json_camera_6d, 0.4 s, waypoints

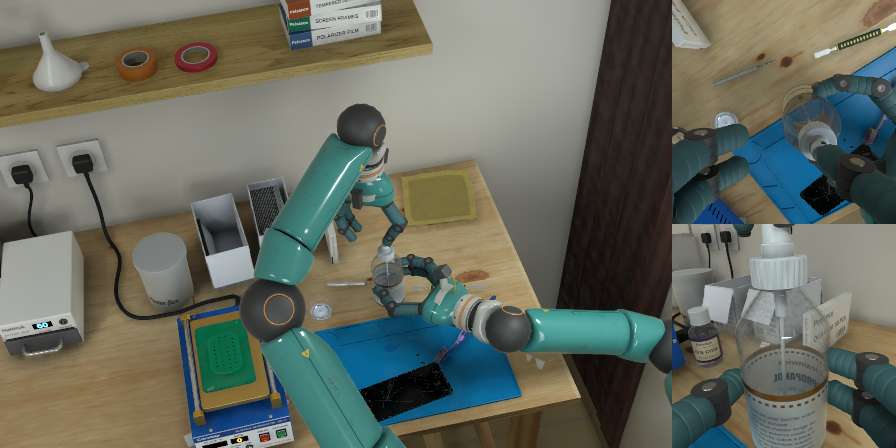R 97 97 1571, -75 -30 59, 63 -60 49, 46, tips 0 -31 145, 12 32 146, -12 32 146. L 58 17 1515, 9 68 73, 91 25 -34, 43, tips 0 30 145, 12 -30 147, -12 -30 147. Camera 1315, -7 -68 -73
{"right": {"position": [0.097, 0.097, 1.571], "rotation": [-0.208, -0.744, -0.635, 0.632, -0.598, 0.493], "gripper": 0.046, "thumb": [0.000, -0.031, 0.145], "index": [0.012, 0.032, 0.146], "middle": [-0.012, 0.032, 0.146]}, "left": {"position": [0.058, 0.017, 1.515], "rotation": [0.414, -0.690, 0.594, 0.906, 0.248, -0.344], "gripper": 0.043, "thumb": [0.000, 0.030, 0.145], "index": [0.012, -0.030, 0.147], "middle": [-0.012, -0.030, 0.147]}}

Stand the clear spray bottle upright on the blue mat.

{"right": {"position": [0.097, 0.091, 1.565], "rotation": [-0.197, -0.738, -0.645, 0.641, -0.595, 0.485], "gripper": 0.031, "thumb": [0.000, 0.001, 0.132], "index": [0.012, 0.006, 0.138], "middle": [-0.012, 0.006, 0.138]}, "left": {"position": [0.057, 0.024, 1.523], "rotation": [0.413, -0.683, 0.603, 0.909, 0.264, -0.324], "gripper": 0.048, "thumb": [0.000, 0.035, 0.146], "index": [0.012, -0.031, 0.147], "middle": [-0.012, -0.030, 0.147]}}
